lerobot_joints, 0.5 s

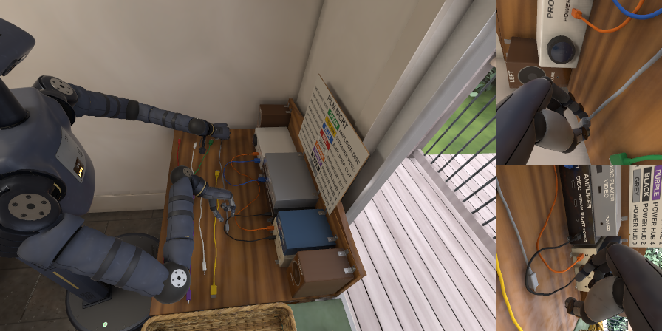R joints 51 29 -74 113 4 -108 42, 516 -167 96, 11 -62 -78, 99 15 2, 14, tips 15 26 124, 15 68 125, 6 43 74, -10 40 66, -21 39 60. L joints 40 37 -52 90 4 -69 18, 643 298 46, 20 60 -78, -96 29 -3, 0, tips 14 -36 124, 20 -58 126, 7 -45 63, -10 -42 56, -22 -41 51. Torso joints 706. Base. Camera 362 -593 870, 30 60 -74, 93 -36 9
{"right_j1.pos": 51.0, "right_j2.pos": 29.2, "right_j3.pos": -74.4, "right_j4.pos": 112.8, "right_j5.pos": 3.8, "right_j6.pos": -108.3, "right_j7.pos": 41.8, "right_grip.pos": 15, "right_thumb_x.pos": 15.1, "right_thumb_y.pos": 26.2, "right_thumb_z.pos": 124.4, "right_index_x.pos": 15.0, "right_index_y.pos": 68.0, "right_index_z.pos": 125.3, "right_middle_x.pos": 5.8, "right_middle_y.pos": 42.9, "right_middle_z.pos": 74.0, "right_ring_x.pos": -9.8, "right_ring_y.pos": 40.4, "right_ring_z.pos": 65.8, "right_little_x.pos": -21.0, "right_little_y.pos": 39.2, "right_little_z.pos": 59.7, "left_j1.pos": 40.5, "left_j2.pos": 36.6, "left_j3.pos": -52.5, "left_j4.pos": 89.8, "left_j5.pos": 3.6, "left_j6.pos": -69.1, "left_j7.pos": 18.3, "left_grip.pos": 0, "left_thumb_x.pos": 13.8, "left_thumb_y.pos": -36.1, "left_thumb_z.pos": 124.0, "left_index_x.pos": 19.7, "left_index_y.pos": -57.6, "left_index_z.pos": 126.2, "left_middle_x.pos": 6.9, "left_middle_y.pos": -44.6, "left_middle_z.pos": 63.2, "left_ring_x.pos": -10.3, "left_ring_y.pos": -41.6, "left_ring_z.pos": 56.3, "left_little_x.pos": -21.7, "left_little_y.pos": -41.2, "left_little_z.pos": 51.3, "t1.pos": 706.5, "forward.pos": 0.0, "left.pos": 0.0, "turn_left.pos": 0.0}

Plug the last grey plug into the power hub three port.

{"right_j1.pos": 53.0, "right_j2.pos": 13.6, "right_j3.pos": -74.5, "right_j4.pos": 98.4, "right_j5.pos": 1.5, "right_j6.pos": -112.8, "right_j7.pos": 43.7, "right_grip.pos": 15, "right_thumb_x.pos": 15.3, "right_thumb_y.pos": 26.3, "right_thumb_z.pos": 124.4, "right_index_x.pos": 14.6, "right_index_y.pos": 67.7, "right_index_z.pos": 125.1, "right_middle_x.pos": 5.7, "right_middle_y.pos": 43.1, "right_middle_z.pos": 74.3, "right_ring_x.pos": -10.0, "right_ring_y.pos": 40.0, "right_ring_z.pos": 65.1, "right_little_x.pos": -21.6, "right_little_y.pos": 39.2, "right_little_z.pos": 59.3, "left_j1.pos": 44.1, "left_j2.pos": 44.4, "left_j3.pos": -49.1, "left_j4.pos": 86.9, "left_j5.pos": 12.8, "left_j6.pos": -64.3, "left_j7.pos": 12.2, "left_grip.pos": 0, "left_thumb_x.pos": 16.8, "left_thumb_y.pos": -48.1, "left_thumb_z.pos": 120.0, "left_index_x.pos": 17.8, "left_index_y.pos": -44.4, "left_index_z.pos": 120.8, "left_middle_x.pos": 6.9, "left_middle_y.pos": -44.8, "left_middle_z.pos": 62.9, "left_ring_x.pos": -10.2, "left_ring_y.pos": -43.5, "left_ring_z.pos": 55.5, "left_little_x.pos": -21.4, "left_little_y.pos": -41.4, "left_little_z.pos": 50.9, "t1.pos": 707.2, "forward.pos": 0.0, "left.pos": 0.0, "turn_left.pos": 0.0}
